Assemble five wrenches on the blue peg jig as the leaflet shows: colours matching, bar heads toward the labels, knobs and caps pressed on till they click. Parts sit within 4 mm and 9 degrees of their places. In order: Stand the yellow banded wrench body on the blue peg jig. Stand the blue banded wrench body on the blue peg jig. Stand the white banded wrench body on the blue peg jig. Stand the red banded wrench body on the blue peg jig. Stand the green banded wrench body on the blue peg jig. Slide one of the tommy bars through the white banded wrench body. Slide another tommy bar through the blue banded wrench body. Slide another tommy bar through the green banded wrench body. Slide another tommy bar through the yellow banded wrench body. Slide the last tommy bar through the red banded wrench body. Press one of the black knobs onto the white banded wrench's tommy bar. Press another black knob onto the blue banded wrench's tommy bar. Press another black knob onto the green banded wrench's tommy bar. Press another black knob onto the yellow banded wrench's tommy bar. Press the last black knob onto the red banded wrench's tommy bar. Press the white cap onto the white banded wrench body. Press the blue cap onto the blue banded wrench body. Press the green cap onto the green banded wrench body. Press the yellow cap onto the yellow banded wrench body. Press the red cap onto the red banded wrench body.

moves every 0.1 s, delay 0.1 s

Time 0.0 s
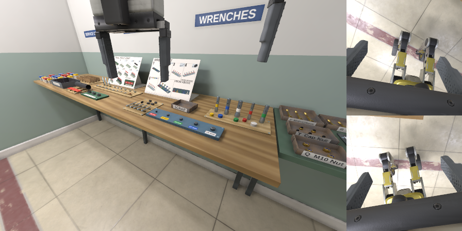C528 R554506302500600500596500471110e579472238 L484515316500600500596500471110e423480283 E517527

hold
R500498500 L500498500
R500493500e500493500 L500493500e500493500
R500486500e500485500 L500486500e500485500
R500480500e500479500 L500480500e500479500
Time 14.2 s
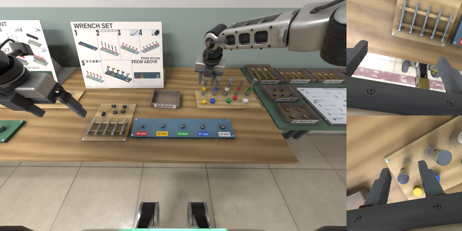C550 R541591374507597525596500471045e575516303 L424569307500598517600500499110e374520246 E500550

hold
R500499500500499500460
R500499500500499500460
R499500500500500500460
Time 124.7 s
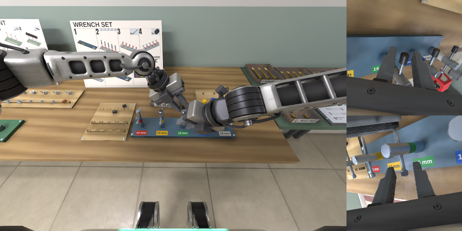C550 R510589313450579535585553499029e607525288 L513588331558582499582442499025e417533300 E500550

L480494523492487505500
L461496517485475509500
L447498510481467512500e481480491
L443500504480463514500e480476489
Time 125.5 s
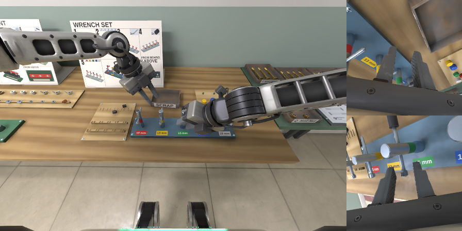C550 R510590313450579535585553499029e607526288 L477587341531595501558480579025e405520293 E500550

R498496487 L447509507490457514500
R492493477 L451514511492458514500
R471495482e471499522 L458519515494461513500e505497503
R452498494 L466522517497465512500e510500507
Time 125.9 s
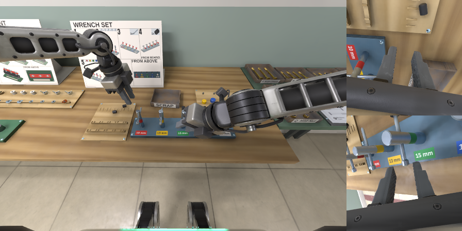C550 R509588308450579535585553499029e606526289 L457590344514599500509498600025e403519291 E500550

R454500501 L476519515499473509500e510504508
R468500500 L486514510500482506500e508503506
R485499500 L494506505500492503500
L499502502500498501500
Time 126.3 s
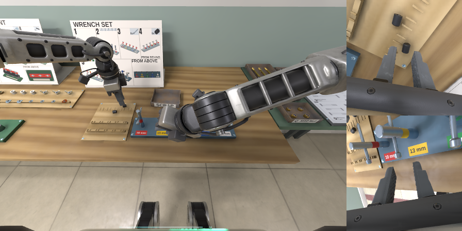C550 R492588306451580535585553499029e588526300 L446598349500600500469500595025e406519294 E500550

R500500500
hold
R500501501 L500501500
R500502508 L500507500
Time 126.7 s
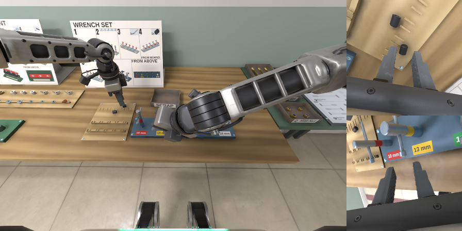C550 R490588306450579535585553499029e586526301 L446598350499600500467500594025e407519294 E500550

R500504514 L500514500
R500505516499500500500 L501517500
R500504514 L500515500500501500500
R500502508 L500509500
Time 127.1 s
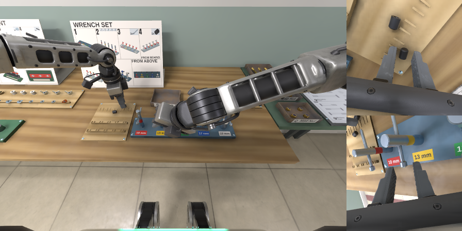C550 R490589312450580535585553499029e587527300 L446604350500600500467500594025e408523295 E500550

hold
R500500500
hold
R500500500500500500472 L500500500500500500475
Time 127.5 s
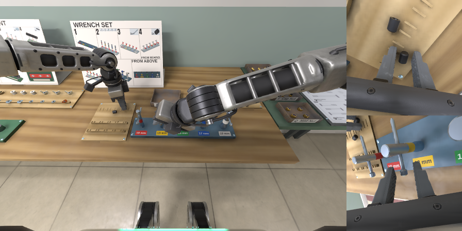C550 R490590313450580534585553499029e587527300 L446605350500600500468500595025e408523295 E500550

hold
hold
hold
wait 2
L500489500500503499500
